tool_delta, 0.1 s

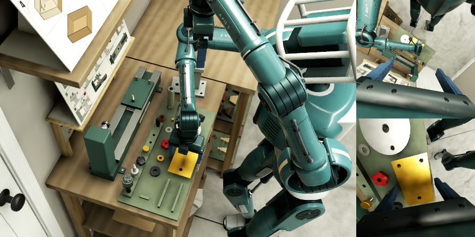R 75 1276 776, 0 100 0, 95 0 -32, 94. L 83 761 794, 0 100 0, 3 0 -100, 110. Base. Camera 1324, 3 80 59, 100 -4 0

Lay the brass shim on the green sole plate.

R500500509500500499500 L500500500 B500500500
